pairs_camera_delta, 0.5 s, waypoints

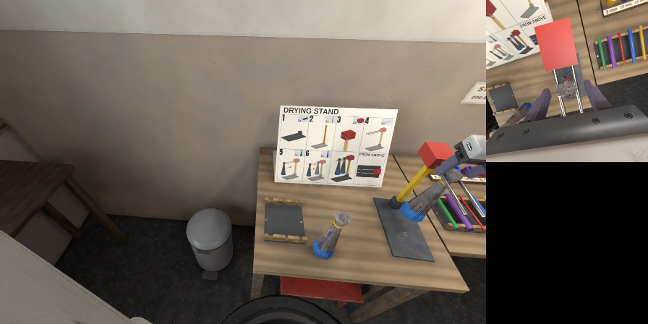R 541 25 548, 3 49 87, 99 10 -9, 64. Base. Camera 685, 0 -70 -71

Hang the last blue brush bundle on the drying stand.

position x=-8 y=-23 z=-26 rotation rx=-0.3 ry=+0.2 rz=+0.3 | base forward=+0 left=+0 turn_left=+0.0
